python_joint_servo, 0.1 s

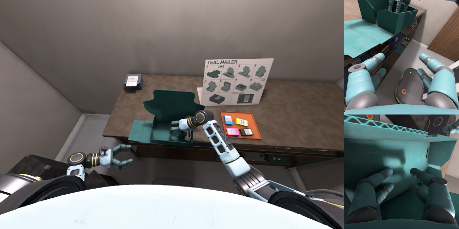R joints 11 9 -29 93 45 -79 -61, 417 7 831, 2 60 -80, 2 80 60, 34, tips 19 -25 131, 19 25 131, -19 26 132, -19 -25 131. L joints -28 7 31 94 85 -96 -5, 266 251 810, 29 -88 -38, -89 -40 24, 70, tips 19 43 131, 19 -43 131, -19 -43 131, -19 43 131. Torso joints 766. Base. Head 4 56. Camera 118 6 1454, 56 3 -83, 6 -100 0
right.servo_j([0.185, 0.166, -0.498, 1.627, 0.789, -1.378, -1.057])
right.gripper.move(0.034)
right.move_thumb(0.019, -0.025, 0.131)
right.move_index(0.019, 0.025, 0.131)
right.move_middle(-0.019, 0.026, 0.132)
right.move_ring(-0.019, -0.025, 0.131)
left.servo_j([-0.481, 0.124, 0.547, 1.638, 1.483, -1.672, -0.088])
left.gripper.move(0.070)
left.move_thumb(0.019, 0.043, 0.131)
left.move_index(0.019, -0.043, 0.131)
left.move_middle(-0.019, -0.043, 0.131)
left.move_ring(-0.019, 0.043, 0.131)
torso.move(0.766)
base.move(0.000, 0.000, 0.000)
head.move(0.062, 0.982)

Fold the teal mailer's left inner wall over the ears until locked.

right.servo_j([0.177, 0.164, -0.497, 1.597, 0.793, -1.354, -1.082])
right.gripper.move(0.057)
right.move_thumb(0.019, -0.048, 0.132)
right.move_middle(-0.019, 0.025, 0.132)
right.move_ring(-0.019, -0.046, 0.133)
left.servo_j([-0.433, 0.144, 0.524, 1.466, 1.460, -1.642, -0.205])
left.move_thumb(0.019, 0.044, 0.131)
left.move_middle(-0.019, -0.044, 0.131)
left.move_ring(-0.019, 0.044, 0.131)
torso.move(0.765)
